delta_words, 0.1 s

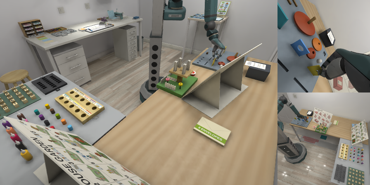R 558 486 1012, -24 93 -28, 77 0 -64, 0, tips 15 39 124, 17 55 126, 6 44 69. Base. Camera 1357, -1 62 79, 100 2 0

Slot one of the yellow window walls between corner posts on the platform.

R up 14 tipaway 0 open 1t501504499i500496499m500500500 B500500500
